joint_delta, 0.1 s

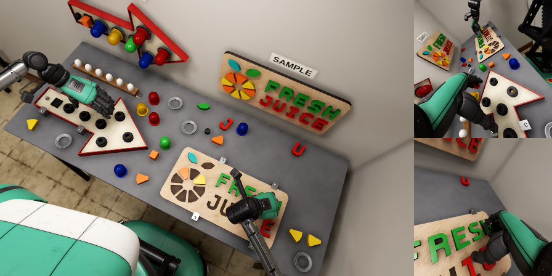R joints 22 62 -40 130 19 -96 101, 412 -285 57, 7 5 -100, 64 -77 1, 44, tips 15 7 124, 15 87 125, 6 44 74, -10 40 66, -22 39 60. L joints 45 81 -43 98 118 -74 -71, 423 346 147, 1 -1 -100, -17 99 -1, 96, tips 15 12 123, 21 -106 124, 4 -106 125, -13 -107 122, -28 -104 102. Torso joints 286. Base. Camera 158 -150 960, 39 12 -91, 43 -90 7

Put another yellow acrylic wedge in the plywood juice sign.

R451533568475534454629501t500500500i500499500m500500500r500500500l500500500 L500500500500499500500500 B500500500
